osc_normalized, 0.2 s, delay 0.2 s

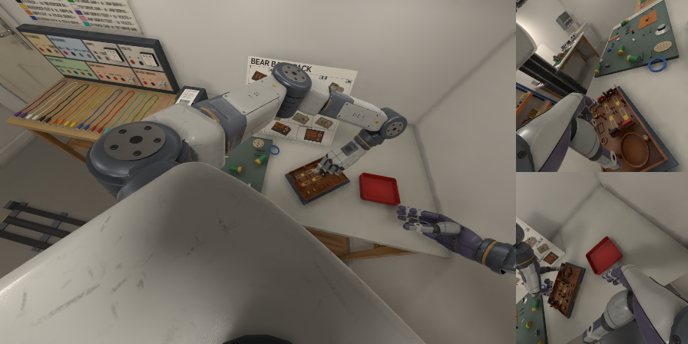R 488 -141 146, -35 84 -41, 80 4 -61, 96, tips 15 -12 123, 21 106 124, 4 106 125, -13 107 122, -28 104 102. L 513 115 80, -5 2 -100, 95 -30 -5, 69, tips 15 10 123, 16 -105 124, 6 -43 78, -10 -40 66, -21 -39 60. Base. Head 47 60. Camera 95 49 632, 33 36 -87, 74 -68 0

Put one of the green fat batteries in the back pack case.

[0.000, 0.000, 0.000, 0.000, 0.000, 0.000, -1.00, 0.000, 0.000, 0.000, 0.000, 0.000, 0.000, 0.000, 0.000, 0.000, 0.000, 0.000, 0.000, 0.000, 0.000, 0.000, -0.002, 0.002, 0.000, 0.000, 0.000, 0.000, -0.38, 0.000, -0.035, 0.006, 0.001, 0.025, 0.001, 0.000, 0.000, 0.000, 0.000, 0.000, 0.000, 0.000, 0.000, 0.000, 0.000, 0.000, 0.000, 0.000, 0.000]
